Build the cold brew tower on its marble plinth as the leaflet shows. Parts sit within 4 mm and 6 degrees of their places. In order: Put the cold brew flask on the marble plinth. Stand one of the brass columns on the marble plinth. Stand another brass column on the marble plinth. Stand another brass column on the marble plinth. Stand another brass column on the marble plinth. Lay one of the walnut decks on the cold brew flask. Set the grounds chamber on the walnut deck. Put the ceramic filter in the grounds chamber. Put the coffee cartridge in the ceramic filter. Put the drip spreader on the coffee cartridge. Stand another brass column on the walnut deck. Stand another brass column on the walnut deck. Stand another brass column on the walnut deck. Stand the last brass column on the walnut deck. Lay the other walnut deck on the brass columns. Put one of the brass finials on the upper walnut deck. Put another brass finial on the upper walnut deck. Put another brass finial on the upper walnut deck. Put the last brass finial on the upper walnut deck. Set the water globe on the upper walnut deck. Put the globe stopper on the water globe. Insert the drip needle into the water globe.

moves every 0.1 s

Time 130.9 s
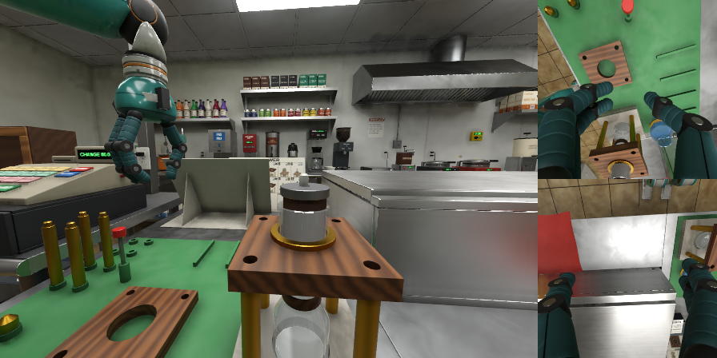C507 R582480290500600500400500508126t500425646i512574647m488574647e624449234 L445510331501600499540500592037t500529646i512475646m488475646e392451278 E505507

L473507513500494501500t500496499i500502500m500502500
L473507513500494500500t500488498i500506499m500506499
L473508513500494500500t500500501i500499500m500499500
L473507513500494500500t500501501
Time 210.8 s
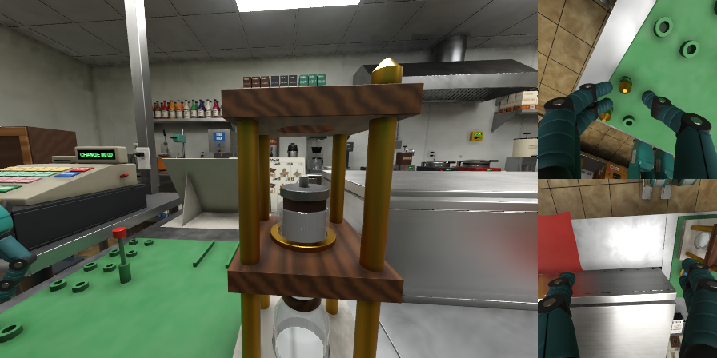C507 R582480290500600500400500508126t500425646i512574647m488574647e624449234 L387555312500600500590500543036t500527645i512474647m488474647e364466249 E505507

L501514500
L501517501t500496500i500505500m500504500
L500515500t500488500i500512500m500512500
L500510499i500512500
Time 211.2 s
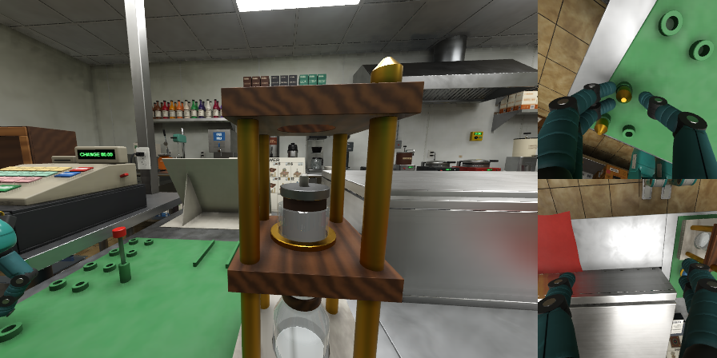C507 R582480290500600500400500508126t500425646i512574647m488574647e624449234 L387561312500600500591500542022t500520645i512481647m488480647e364467251 E505507

L500505500t500495500i500504500m500505500
Lt500494498i500506498m500505498
Lt500486494i500512495m500511496
Lt500484493i500514495m500513495
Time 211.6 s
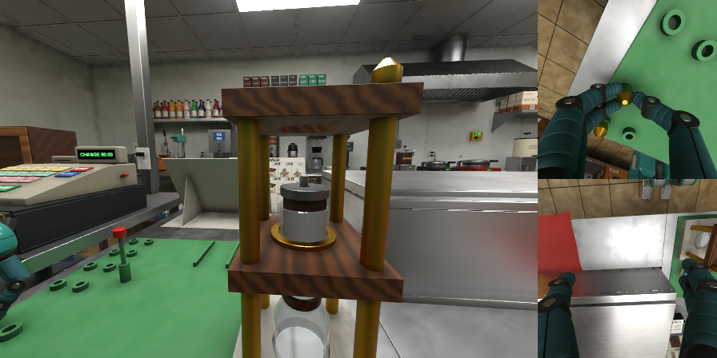C507 R582480290500600500400500508126t500425646i512574647m488574647e624449234 L387562312500600500591500543010t500513644i512486646m488486646e364468251 E505507

Lt500482490i500516493m500515493
hold
Lt500480490i500518492m500517493
hold
Lt500480490i500519492m500517493
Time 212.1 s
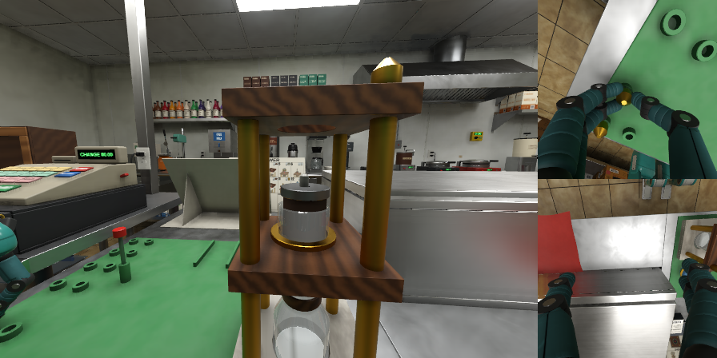C507 R582480290500600500400500508126t500425646i512574647m488574647e624449234 L387562312500600500591500543008t500512643i512487646m488487645e365468251 E505507

Lm500518493
L501498500t500479489m500518492
L501493500t500478489i500520491m500519492
L501486500
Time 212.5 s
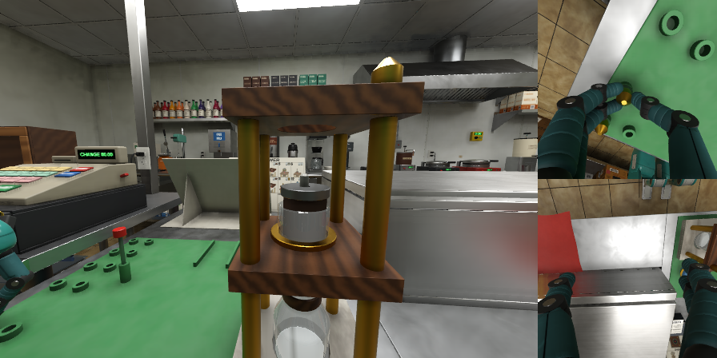C507 R582480290500600500400500508126t500425646i512574647m488574647e624449234 L387560312500600500590500543008t500512644i512487646m488487645e364467251 E505507

L506474500
L512464500
L521460501500501500500
L530460501500503500500
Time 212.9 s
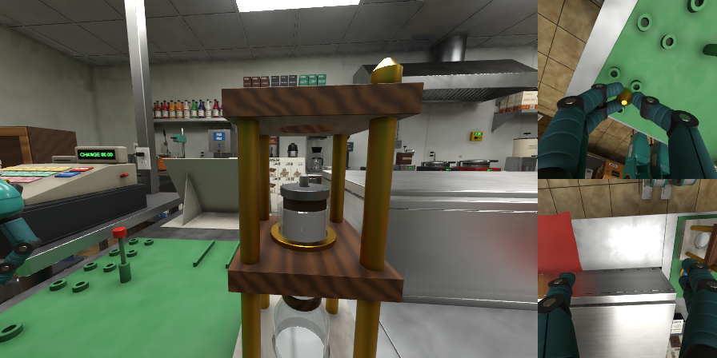C507 R582480290500600500400500508126t500425646i512574647m488574647e624449234 L395544313500600500591500541008t500512644i512487646m488487646e364463249 E505507

L536462501500503500500
L539464501499503500500
L540466501499503500500
L540466502500503500500
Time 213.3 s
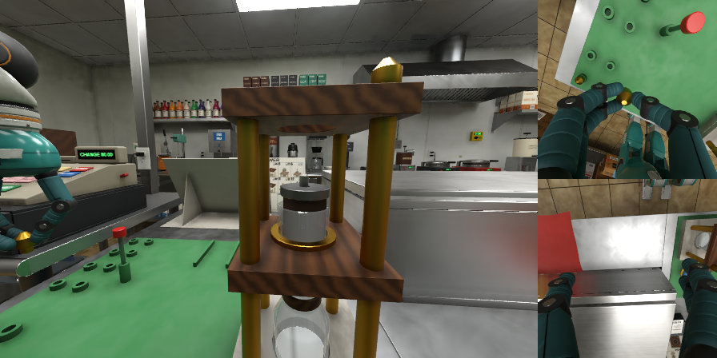C507 R582480290500600500400500508126t500425646i512574647m488574647e624449234 L412529313500600500593500537008t500512644i512487646m488487646e367459253 E505507

L541467501500503500500e515488519
L542468501499503500500e517488521
L542469501499503500500
L542469501500503500500
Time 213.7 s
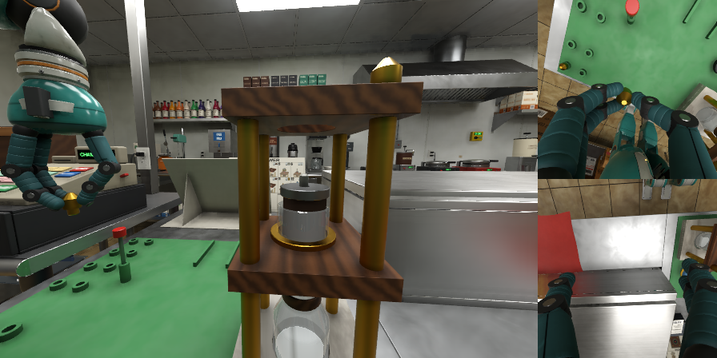C507 R582480290500600500400500508126t500425646i512574647m488574647e624449234 L430515314500600500594500533008t500512644i512487646m488487646e374455262 E505507

L543469501500503500500
L543470501500503500500
L543471502500503500500
L544471502500503500500
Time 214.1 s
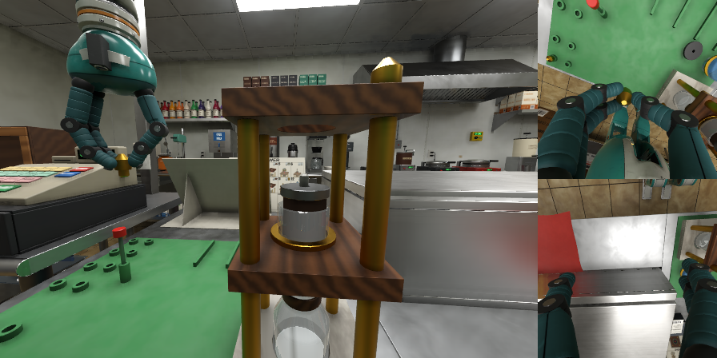C507 R582480290500600500400500508126t500425646i512574647m488574647e624449234 L449501315500600500596500529008t500512644i512487646m488487646e386451272 E505507

L544471501500503500500e535484520
L545472501499503500500e537484518
L545473501500503500500e539485516
L546474501500503500500e541486514
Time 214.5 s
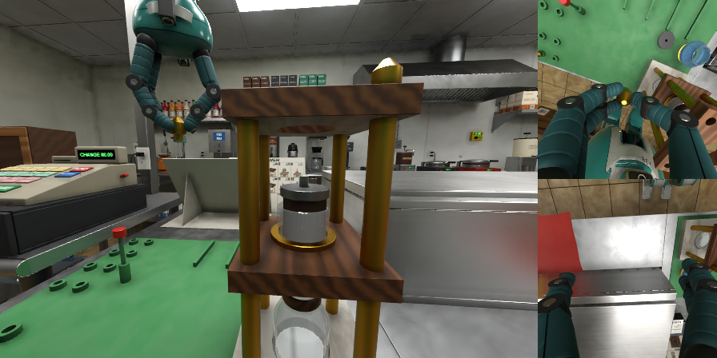C507 R582480290500600500400500508126t500425646i512574647m488574647e624449234 L469489315499600500597501524008t500512644i512487646m488487646e402444281 E505507

L546475501500503500500
L547478502500503500500
L545482502500503500500
L541487501500503500500
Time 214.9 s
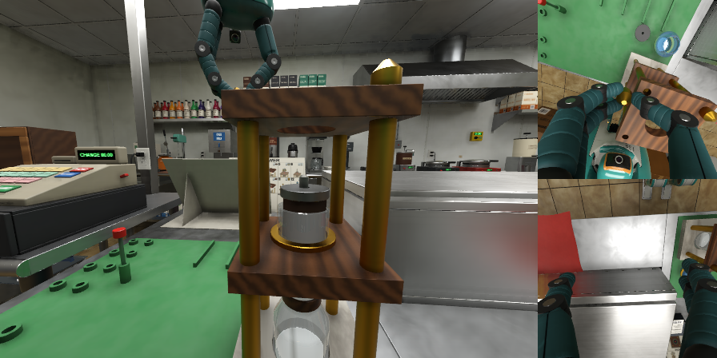C507 R582481290500600500400500508126t500425646i512574647m488574647e624449234 L489480316499600499598501520008t500512644i512487646m488487646e422439285 E505507

L529496501501503499500
L516503500
L506504500
hold
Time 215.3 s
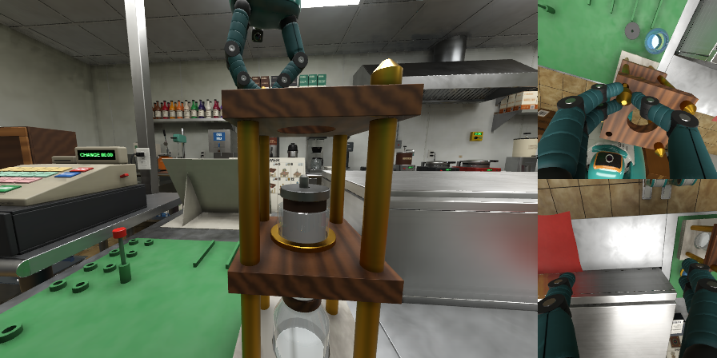C507 R582481290500600500400500508126t500425646i512574647m488574647e624449234 L495481316500600500598500518008t500512644i512487646m488487646e430439287 E505507

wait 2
L500501500
L499503501
L499505501
L499506500
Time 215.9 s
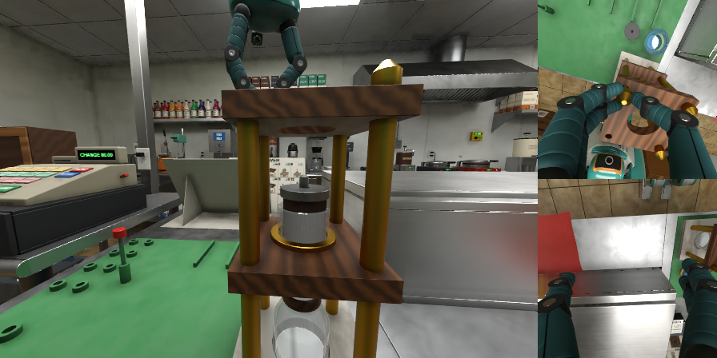C507 R582481290500600500400500508126t500425646i512574647m488574647e624449234 L495482317500600500598500518008t500512644i512487646m488487646e429440287 E505507

L499506499
L500505500
L500505500
L500506500
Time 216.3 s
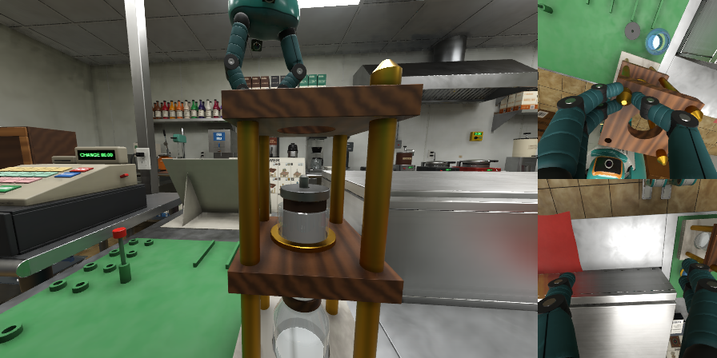C507 R582481290500600500400500508126t500425646i512574647m488574647e624449234 L495485316500600500598500518008t500512644i512487646m488487646e428441287 E505507

L500506500
L500505500
hold
hold
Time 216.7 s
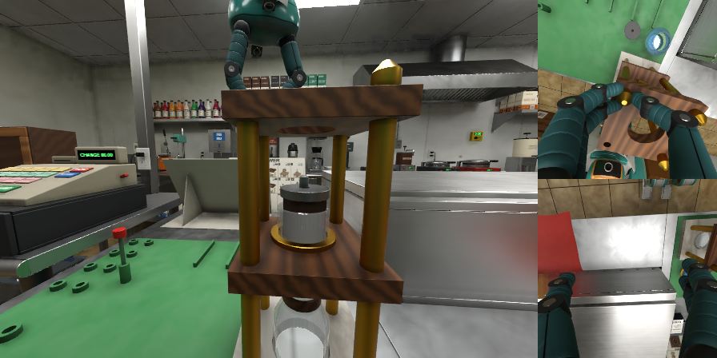C507 R582481290500600500400500508126t500425646i512574647m488574647e624449234 L495486316500600500598500518008t500512644i512487646m488487646e428442288 E505507

Lt500480490m500518492
Lt500490496i500509497m500509497
Lt500501500i500500501m500500501
Lt500501500i500498500m500498500
Lt500502500i500497500m500497500
Lt500503500i500496500m500496500
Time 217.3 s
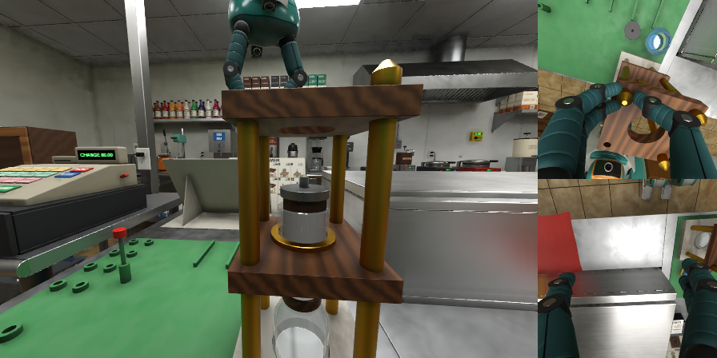C507 R582481290500600500400500508126t500425646i512574647m488574647e624449234 L495486316500600500598500518013t500515644i512485646m488485646e428442288 E505507

Lt500508500i500491500m500492500
Lt500509501i500489501m500490501
Li500489501m500490501
Li500492501m500491501
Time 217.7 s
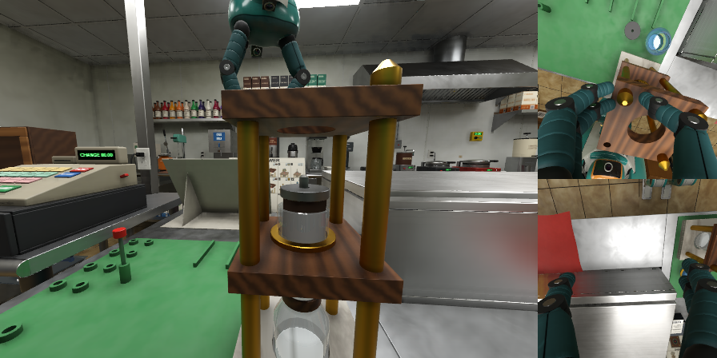C507 R582481290500600500400500508126t500425646i512574647m488574647e624449234 L495486316500600500598500518030t500523645i512475647m488477646e428442288 E505507

Lt500503501i500499500
L500497500i500502500m500494501
L500491500t500505501i500501500m500497500
L500480500m500501500
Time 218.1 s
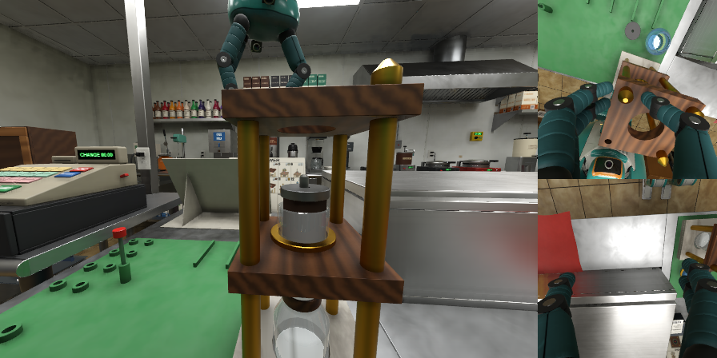C507 R582481290500600500400500508126t500425646i512574647m488574647e624449234 L495484316500600500598500518037t500527646i512475647m488471647e428441287 E505507

L499471499t500502500m500503500
L492476498
L481488497500499501500
L468503495500497500500e469499495
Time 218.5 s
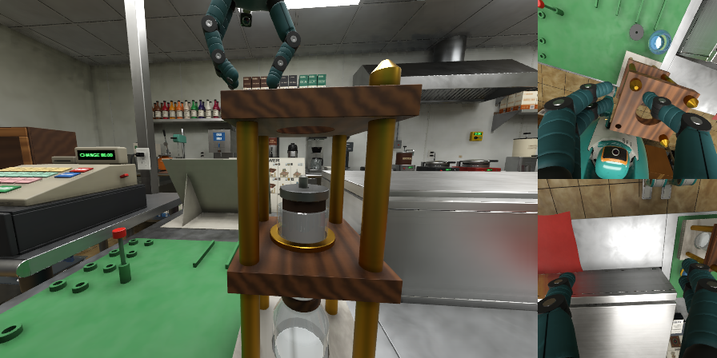C507 R582481290500600500400500508126t500425646i512574647m488574647e624449234 L489476315499600500598501519036t500528646i512475647m488474647e426437285 E505507

L458515493500497500500e456505493
L454523492499497500500e452510491
L454525492499497500500
L455528492500497500500
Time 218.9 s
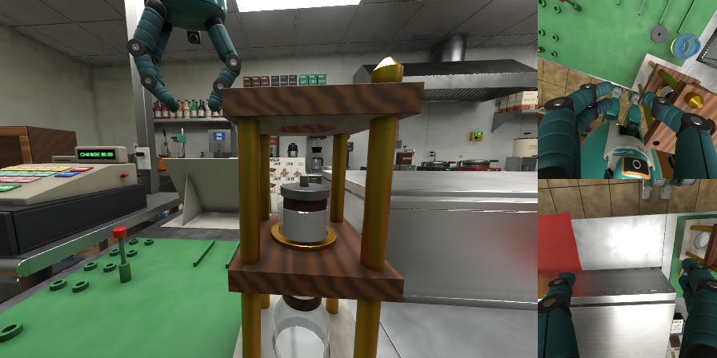C507 R582480290500600500400500508126t500425646i512574647m488574647e624449234 L469485312500600500597500524036t500528646i512474647m488474647e406440281 E505507

L456528492500497500500
L456529492499497500500
L456530492500497500500
L456530492500497500500
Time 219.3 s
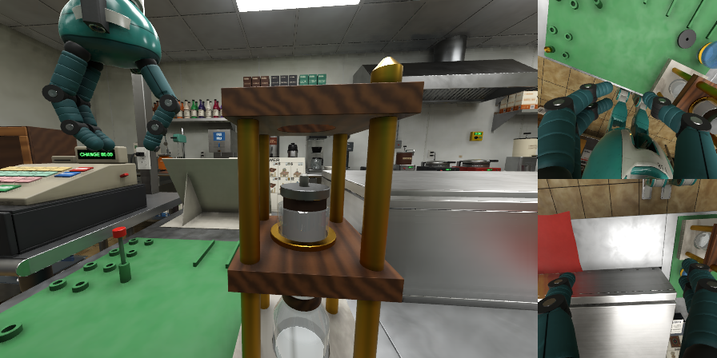C507 R582480290500600500400500508126t500425646i512574647m488574647e624449234 L450498308500600500596500528036t500528646i512474647m488474647e388447273 E505507

L457530493500497500500
L457531493500497500500
L458531493500497500500e473508470
L458532492499497500500
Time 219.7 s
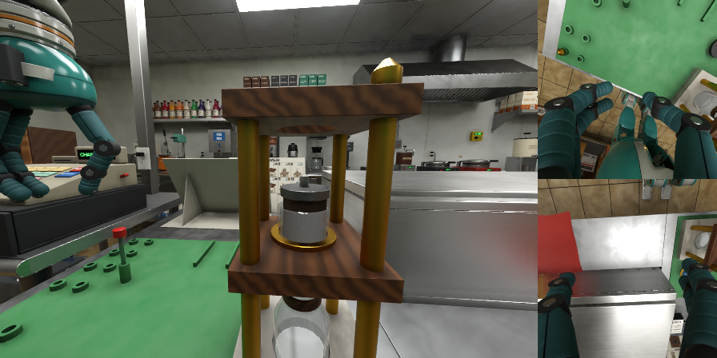C507 R582480290500600500400500508126t500425646i512574647m488574647e624449234 L431512305500600500595500533036t500528646i512474647m488474647e374453260 E505507

L458532492500497500500
L458534493500497501500
L459532493500497500500
L459533493500497500500
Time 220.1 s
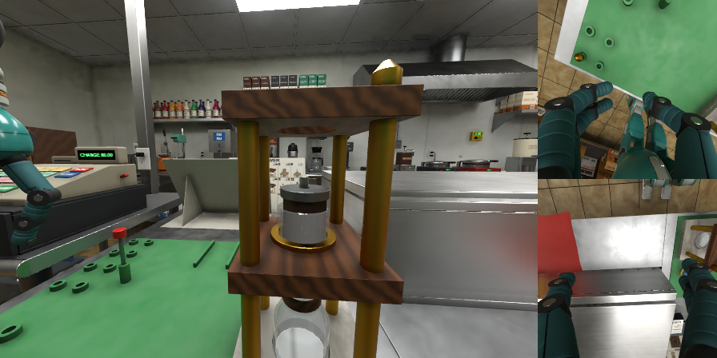C507 R582481290500600500400500508126t500425646i512574647m488574647e624449234 L413527301500600500593500537036t500528646i512474647m488474647e365457247 E505507

L459533493500497500500
L460535493500497500500
L461535493501497500500
L464535494501497500500
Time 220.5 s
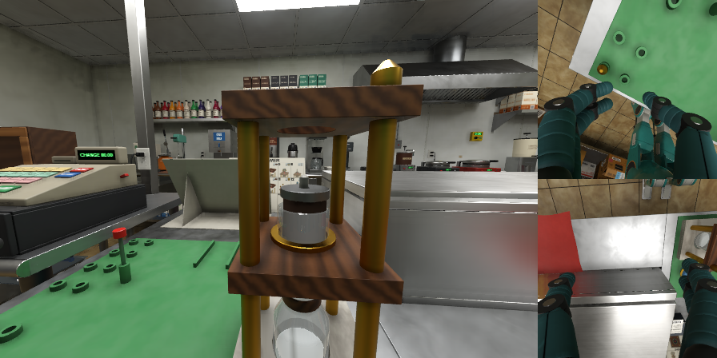C507 R582481290500600500400500508126t500425646i512574647m488574647e624449234 L395542298500600500591500541036t500528646i512474647m488474647e361458238 E505507

L467534495
L476529496500498501500
L486521497
L495511499
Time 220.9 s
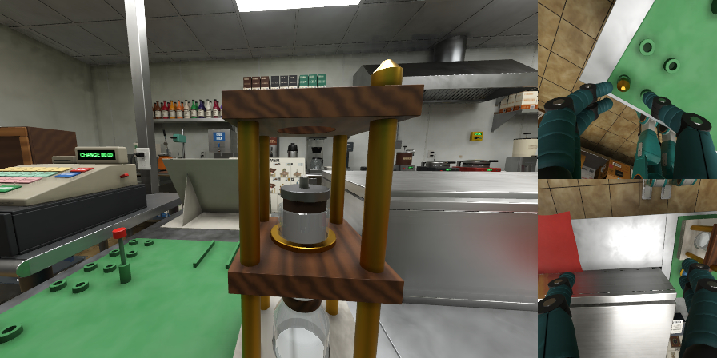C507 R582481290500600500400500508126t500425646i512574647m488574647e624449234 L386553296500600500590500543036t500528646i512474647m488474647e360460236 E505507

L499504499
hold
L500500500
hold
L500502500
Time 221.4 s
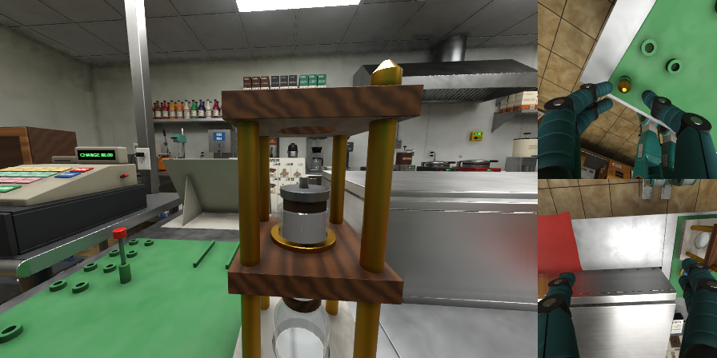C507 R582481290500600500400500508126t500425646i512574647m488574647e624449234 L386554296500600500590500543036t500528646i512474647m488474647e360461236 E505507

L500506500
L500511500
L500517500t500499500i500501500m500501500
L500517500t500490500i500509500m500509500
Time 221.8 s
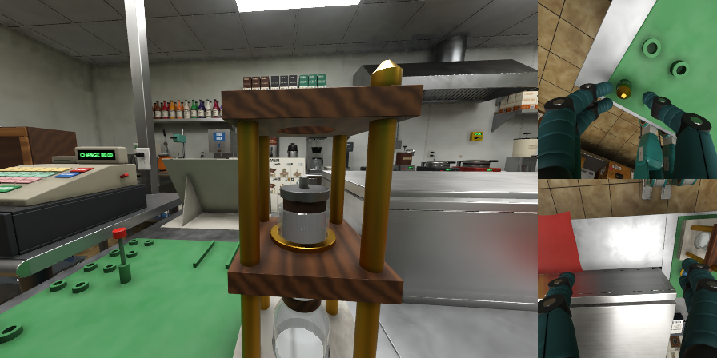C507 R582481290500600500400500508126t500425646i512574647m488574647e624449234 L386560296500600500590500543035t500527646i512475647m488475647e360462238 E505507

L500512500t500488500i500512500m500512500
L500506501t500487500i500512500m500512500
Lt500495498i500504499m500504499
Lt500489495i500508496m500509496
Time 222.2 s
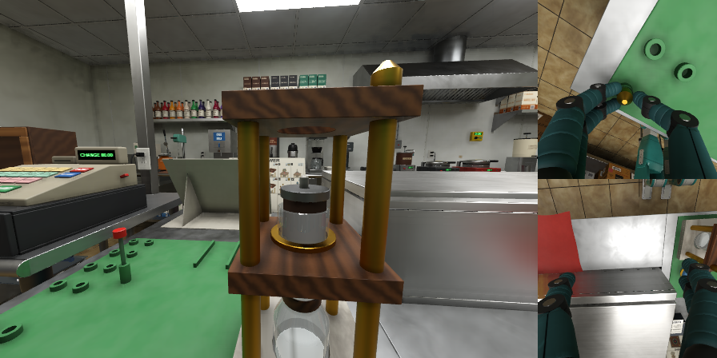C507 R582481290500600500400500508126t500425646i512574647m488574647e624449234 L386562296500600500590500543013t500515645i512485647m488485647e360464239 E505507

Lt500482490i500515493m500515493
Lt500477488i500518492m500519492
hold
Li500519492m500519492
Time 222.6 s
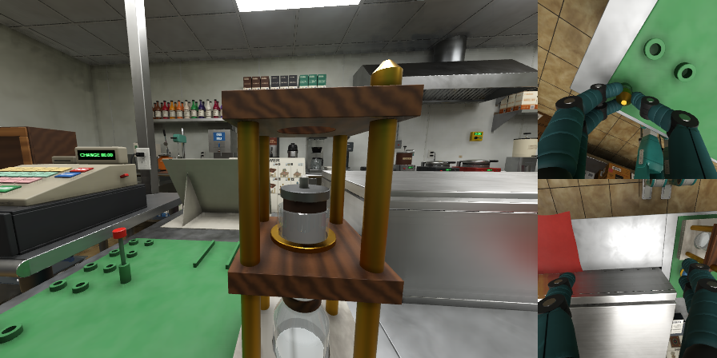C507 R582481290500600500400500508126t500425646i512574647m488574647e624449234 L386562296500600500590500543008t500512643i512486645m488486646e360464239 E505507

L500500500
hold
hold
L500493500
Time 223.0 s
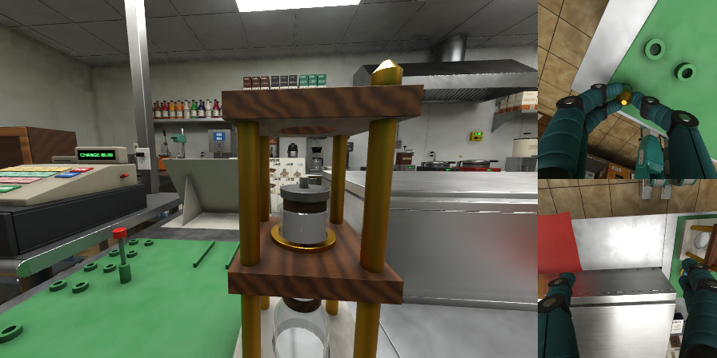C507 R582481290500600500400500508126t500425646i512574647m488574647e624449234 L386562296500600500590500543008t500512643i512487645m488487646e360464239 E505507

L501485500
L506474500
L512464499500501500500
L521460498500502500500
